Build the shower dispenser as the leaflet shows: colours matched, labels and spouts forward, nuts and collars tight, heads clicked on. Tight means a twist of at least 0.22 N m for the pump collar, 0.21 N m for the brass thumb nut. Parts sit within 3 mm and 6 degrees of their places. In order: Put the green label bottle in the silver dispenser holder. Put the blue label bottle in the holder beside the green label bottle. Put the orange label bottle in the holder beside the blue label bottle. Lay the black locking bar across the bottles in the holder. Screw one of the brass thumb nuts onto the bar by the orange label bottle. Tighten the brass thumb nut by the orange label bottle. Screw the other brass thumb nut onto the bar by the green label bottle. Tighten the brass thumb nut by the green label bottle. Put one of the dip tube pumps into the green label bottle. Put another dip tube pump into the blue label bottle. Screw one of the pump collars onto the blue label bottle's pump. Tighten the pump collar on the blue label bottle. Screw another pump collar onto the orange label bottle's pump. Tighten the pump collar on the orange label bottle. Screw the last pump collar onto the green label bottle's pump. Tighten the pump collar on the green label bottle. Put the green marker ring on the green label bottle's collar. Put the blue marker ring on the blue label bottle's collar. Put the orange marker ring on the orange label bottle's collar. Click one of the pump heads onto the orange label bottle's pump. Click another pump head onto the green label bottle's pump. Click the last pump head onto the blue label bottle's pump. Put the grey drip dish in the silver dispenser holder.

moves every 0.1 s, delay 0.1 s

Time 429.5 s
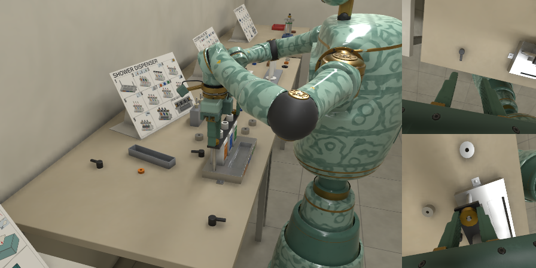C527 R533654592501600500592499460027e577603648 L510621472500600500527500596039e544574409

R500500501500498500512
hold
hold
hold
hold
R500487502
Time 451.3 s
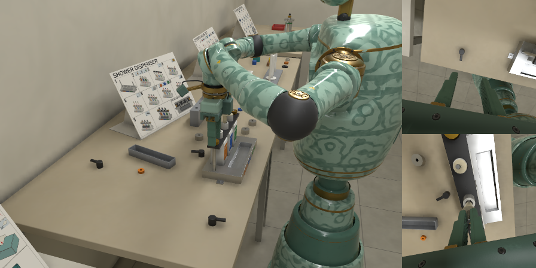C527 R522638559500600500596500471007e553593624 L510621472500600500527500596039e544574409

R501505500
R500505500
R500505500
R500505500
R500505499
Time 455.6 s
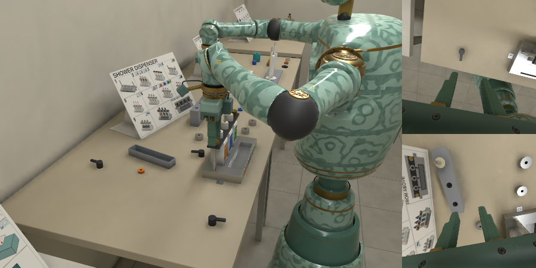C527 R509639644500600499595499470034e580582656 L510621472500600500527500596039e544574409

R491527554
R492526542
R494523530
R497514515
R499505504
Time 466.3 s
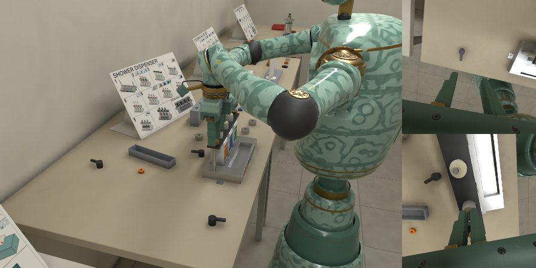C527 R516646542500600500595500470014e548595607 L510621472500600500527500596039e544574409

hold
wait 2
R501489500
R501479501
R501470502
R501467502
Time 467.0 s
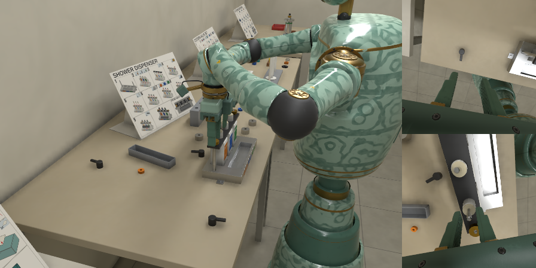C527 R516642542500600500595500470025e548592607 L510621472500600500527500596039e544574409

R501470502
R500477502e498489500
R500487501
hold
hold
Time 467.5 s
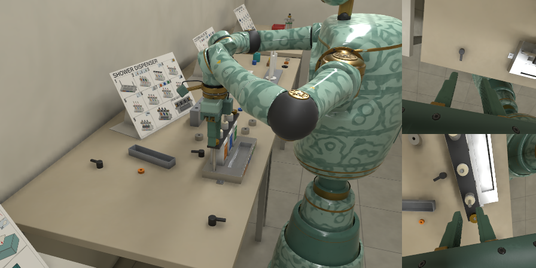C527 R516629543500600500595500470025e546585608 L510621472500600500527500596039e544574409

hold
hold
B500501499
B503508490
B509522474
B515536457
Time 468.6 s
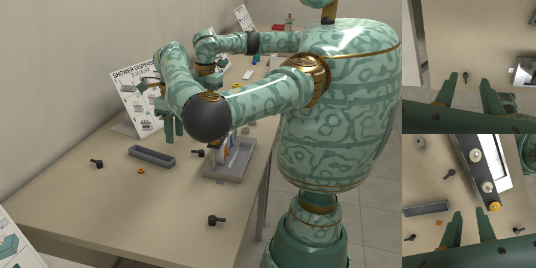C527 R502629544500600500587500450025e546584602 L480621476500600500547500588039e504574408

hold
hold
hold
hold
hold
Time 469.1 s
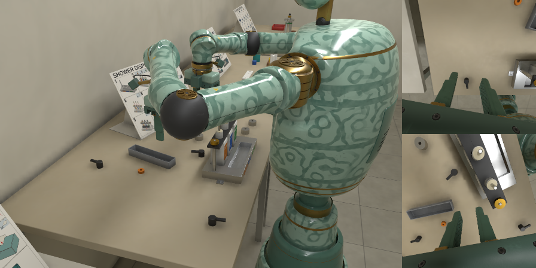C527 R501629545500600500585500447025e546584600 L476620478500600500551500586039e493574409

hold
hold
hold
hold
R501499502500499500500
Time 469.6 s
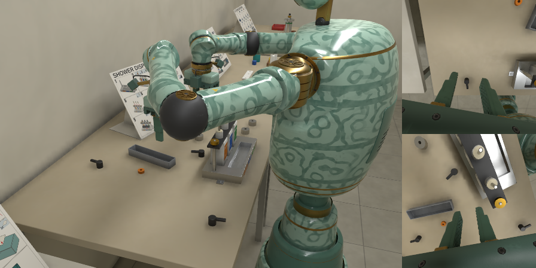C527 R500629545500600500585500447025e546584600 L476621478500600500550500586039e493574409

R509498512500495500500
R518497525500490500533
R526500539500485500500
R531504549500480500500
R534507552501475500500
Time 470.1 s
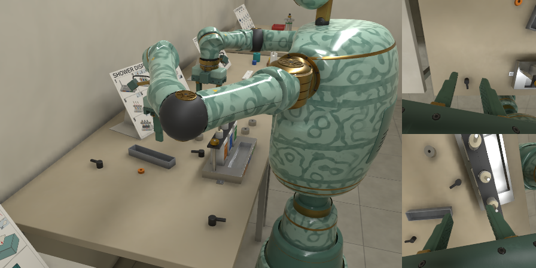C527 R508629558499600500593500462058e552584610 L476621478500600500550500586039e493574409

R535509552501473500500
R535513551501472499500
R534517551501471499500
R533521550501470499500
R532523549501469500500
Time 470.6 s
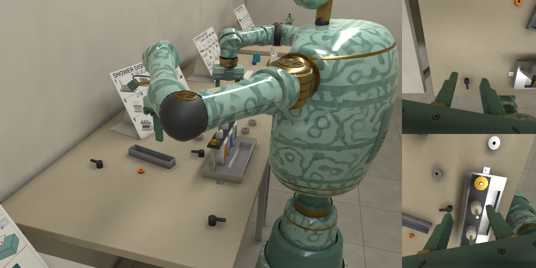C527 R526636585499600500599501513058e578583632 L476621478500600500550500586039e493574409

R531527547501469500500
R530530545501469500500
R529533544501470499500
R527535542501471499500
R527537541501472500500
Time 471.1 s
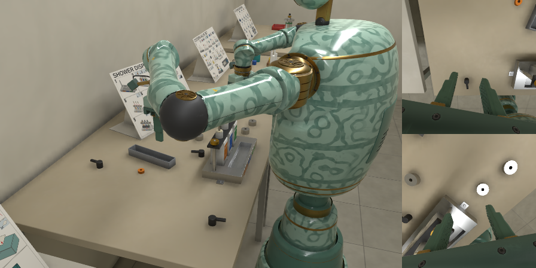C527 R543652610500600500576500565058e605584641 L476621478500600500550500586039e493574409

R527538541501473501500
R526538541501474500500
R525538539501477500500
R520534531500482500500
R514528522500488500500
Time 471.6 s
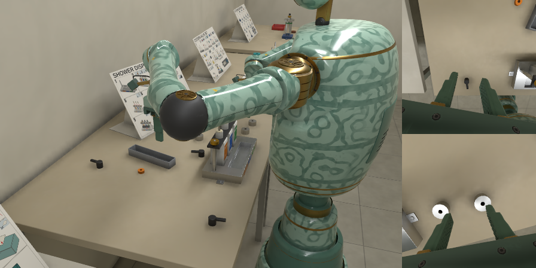C527 R557673632501600500538500592058e621587641 L476621478500600500550500586039e493574409

R508516511501494501500
R502505503501498501500
R500499500
hold
hold
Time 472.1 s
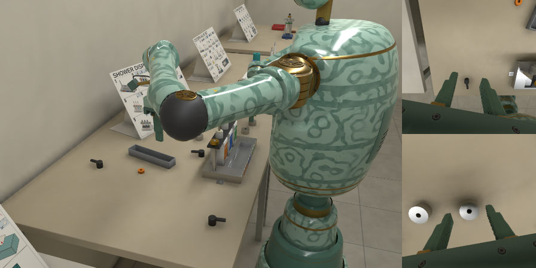C527 R560679636500600500530500595058e623589640 L476621478500600500550500586039e493574409

hold
R500500499
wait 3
R500500500
R500501500
R500503500
R500504500
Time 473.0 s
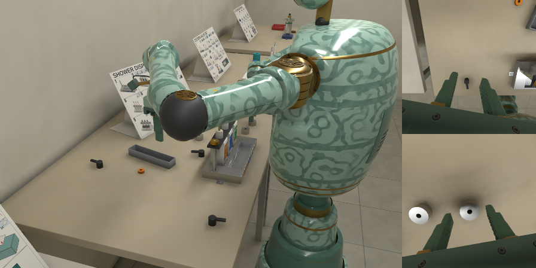C527 R559679636500600500530500595058e623589640 L476621478500600500550500586039e493574409

R500505500
R500505500
R501504500
R501504500
R500505500
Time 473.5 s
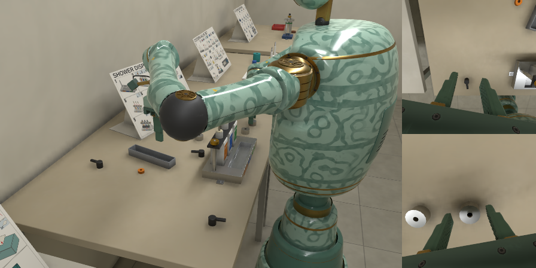C527 R559682636500600500530500595058e622590640 L476621478500600500550500586039e493574409

R500505499
R500504499
R500504500
R500504500
R500505500
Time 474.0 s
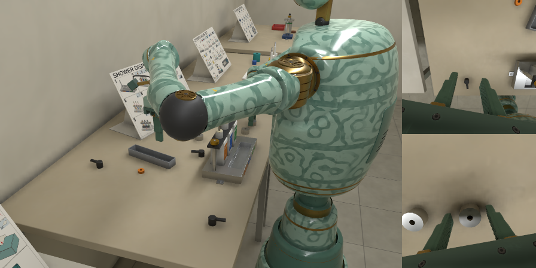C527 R559684636500600500530500595058e621592640 L476621478500600500550500586039e493574409

R500504500
hold
hold
R501499500
hold
R501500500500500500460
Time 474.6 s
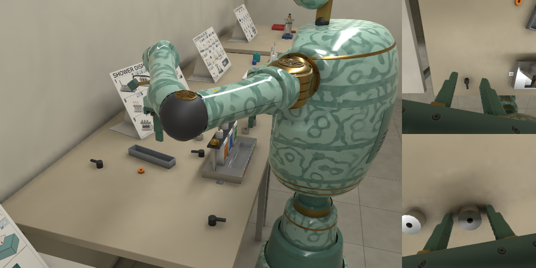C527 R559686636500600500530500595058e621592640 L476621478500600500550500586039e493574409

R501500499500500500460
R502500499500500500460
R501499500500500500490
R501499500500500500490
R500499500500500500490
hold
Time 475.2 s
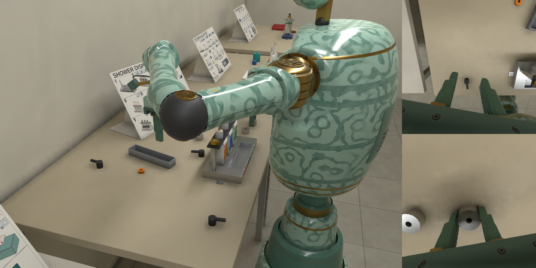C527 R560686636500600500530500595034e621592640 L476621478500600500550500586039e493574409

hold
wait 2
R499485497500497500500
R498469494500493500500
R494458485500486500500
R489453475500480499500
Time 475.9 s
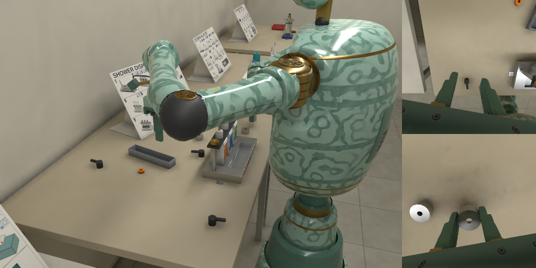C527 R559677634500600500523500597034e623590640 L476621478500600500550500586039e493574409

R484452467500476499500
R482455462500474499500e480484503
R481458459500472499500e474483503
R480461457500471500500e470484502
R479465455500470500500
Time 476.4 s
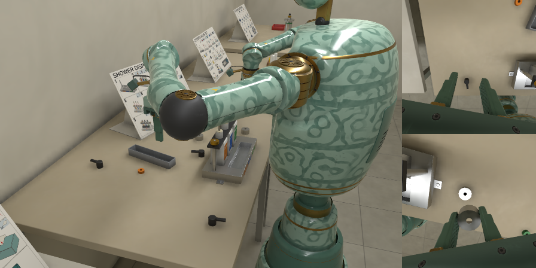C527 R550653615500600500476500597034e616581642 L476621478500600500550500586039e493574409

R478467453500469499500
R477471451500468499500
R476476450500468500500
R475480448499468500500
R475483449499468500500
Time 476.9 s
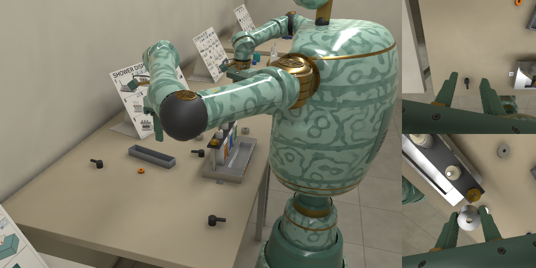C527 R537638589500600501426499568034e592573639 L476621478500600500550500586039e493574409

R480489458500469500500
R487494472500469500500
R498498497499469500500
R506501512499470500500
R497501493499473501500
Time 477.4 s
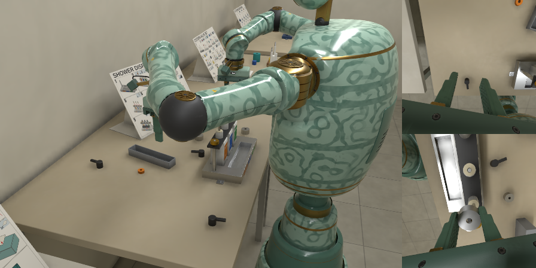C527 R530634576501600500401500515034e575568630 L475621478500600500550500586039e493574409

R483499464500476500500
R478501456501482500500
R483503466500488500500
R491503481499493501500
R497502491499496501500
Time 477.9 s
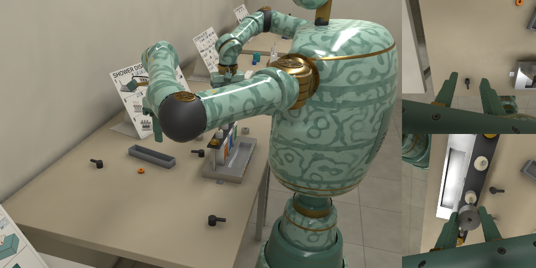C527 R523635561501600500402501480034e563566621 L475621478500600500550500586039e493574409

R499501496
hold
hold
hold
hold
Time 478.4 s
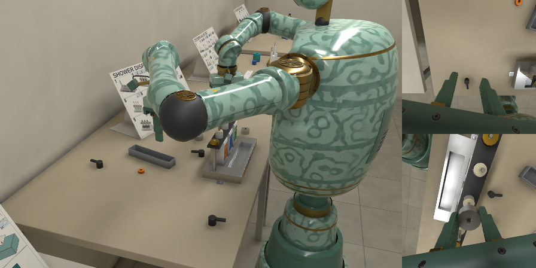C527 R522636559500600500402500478034e561567619 L476621478500600500550500586039e493574409

hold
R500501499
R499502499
R499503499
R500504499
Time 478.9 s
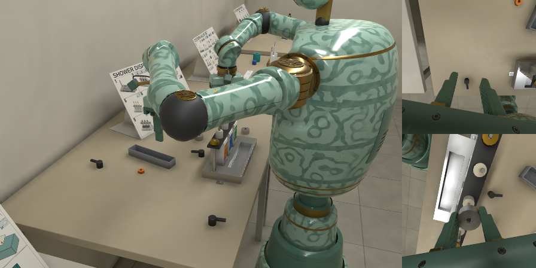C527 R522636559500600500402500478034e560567619 L476621478500600500550500586039e493574409

R501505500
R501505500
R500505500
R500504500
R500504500
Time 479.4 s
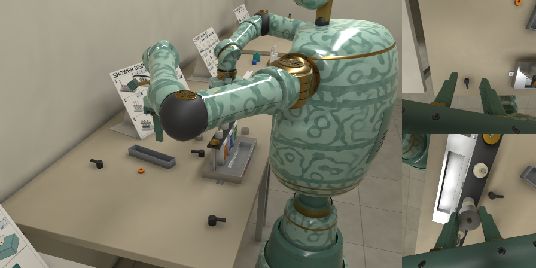C527 R522639559500600500402500478034e560569619 L476621478500600500550500586039e493574409

R501505500
R501505500
R500505500
R500505500
R500505500
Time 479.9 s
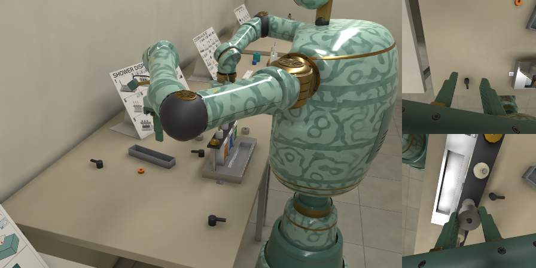C527 R522642559500600500402500478034e560571619 L476621478500600500550500586039e493574409

R500504500
R501504500
R501505500
R500505500
R500505499
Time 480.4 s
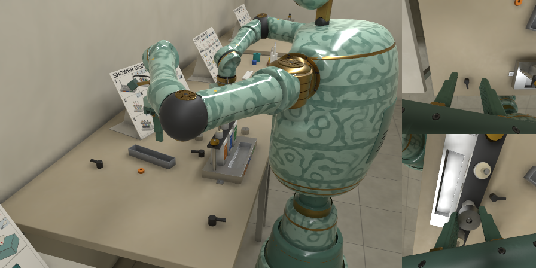C527 R522645559500600500402500478034e559572619 L476621478500600500550500586039e493574409

R500505499
R500504500
R501504500
R501505500
R500505500
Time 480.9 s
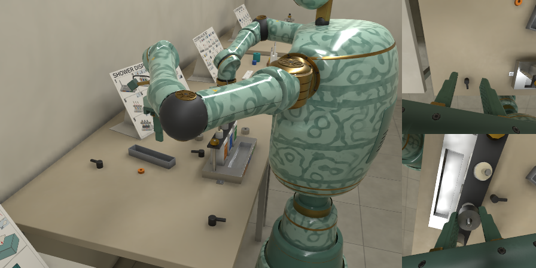C527 R522648559500600500402500478034e559574619 L476621478500600500550500586039e493574409

R500500500
hold
hold
hold
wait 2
R500500500500499500514
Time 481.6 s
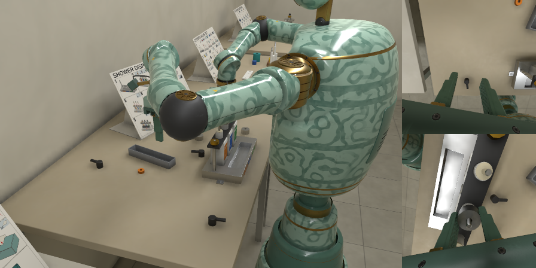C527 R522648559500600500402500478034e559574618 L476621478500600500550500586039e493574409

R500501500500494500512
R500502501500487500500
R501502501500474500500
R501500500501461500500
R500499499501456500500
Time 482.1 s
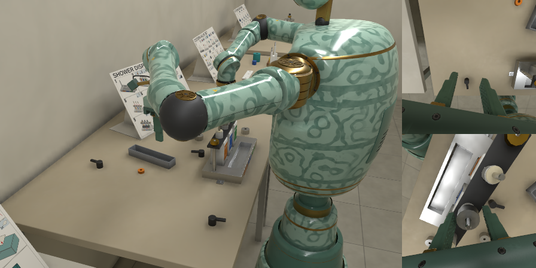C527 R522649559500600500413500451046e559573618 L476621478500600500550500586039e493574409

R500499499500458500460
R501500500500473500460
R499500499499494501490
R499500499499520500490
R499500499500541500490
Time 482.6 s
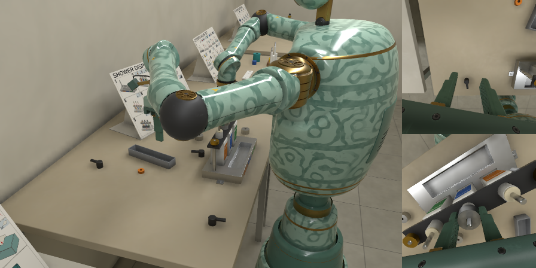C527 R522649560500600500441500419035e558569617 L476621478500600500550500586039e493574409

R499500499500551501500
R499500499499554501500
R499500499499554501500e504518505
R499500499499554500500
R499500499499554500500
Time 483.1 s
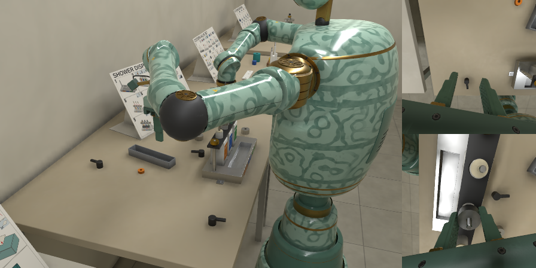C527 R522649559500600500400500499035e559575619 L476621478500600500550500586039e493574409

R500500499499554501500
R500500500500554501500
R500499500499553500500
R500499500499553500500
R500499499500553500500
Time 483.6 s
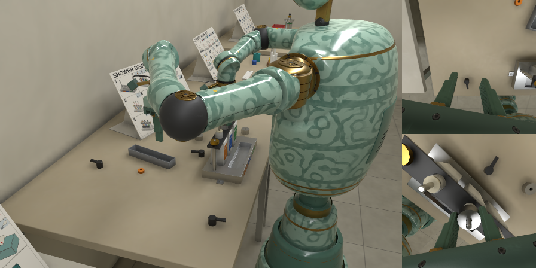C527 R522649559500600500445500583035e560583620 L476621478500600500550500586039e493574409

R500499499500552500500e503520499
R500499499499552500500
R500499499499553500500
R500499499499553500500
R500499499499553500500
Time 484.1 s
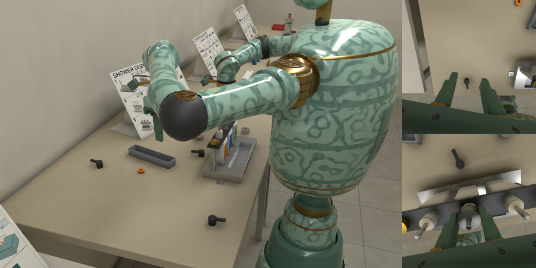C527 R522649559500600501538499592035e562593619 L476621478500600500550500586039e493574409

R500499499499552500500
R500499499499552501500e503510498
R499499499499552501500e501503500
R499499499499552500500e501501501
R499499499499552500500e500499501
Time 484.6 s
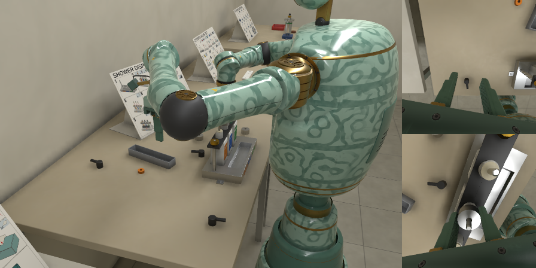C527 R522649560501600501598499519035e563599618 L476621478500600500550500586039e493574409

R499499499499552501500e501501500
R499499499499549501500
R499499499499531501500
R499499499500511501500
hold
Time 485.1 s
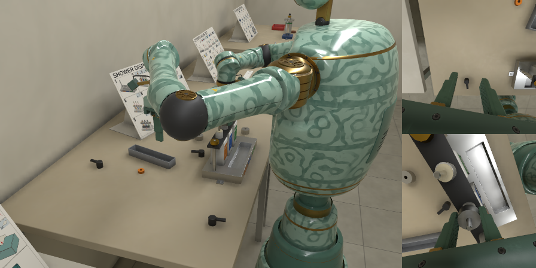C527 R522649559500600500584500446035e564601618 L476621478500600500550500586039e493574409

hold
R500500500500500500500
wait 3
R499499499500494501515
R499499499500485501512
R499500499500468500500
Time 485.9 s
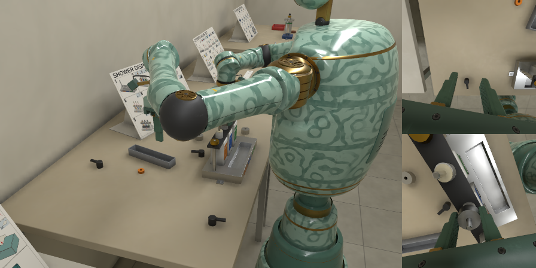C527 R522649559500600500586500448042e564601618 L476621478500600500550500586039e493574409

R500500500500453500500
R501499500500446500500
R501499500501445500500
R501499500501444500500
R501499499500444500500
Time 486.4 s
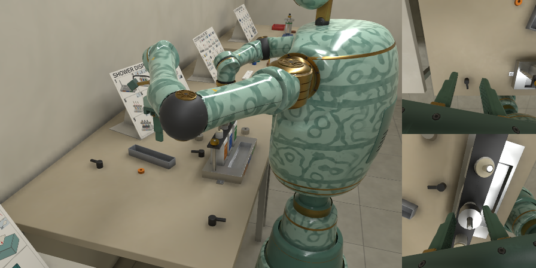C527 R522649559500600500596500528047e562592619 L476621478500600500550500586039e493574409

R500500499500444500500
R500500500500445501500
R500499500500445501500
R501499500500445500500
R501500500501444500500
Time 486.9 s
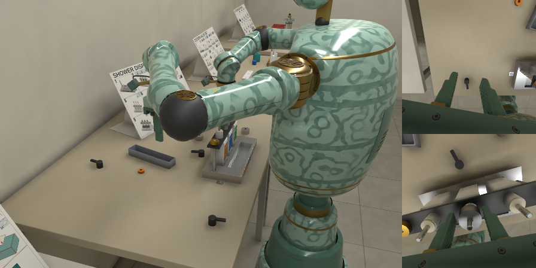C527 R522649559500600500524500597047e560583620 L476621478500600500550500586039e493574409

R501500500501444500500
R501499500500444500500
R500499500500445500500
R500499500500445500500
R500500499500445500500
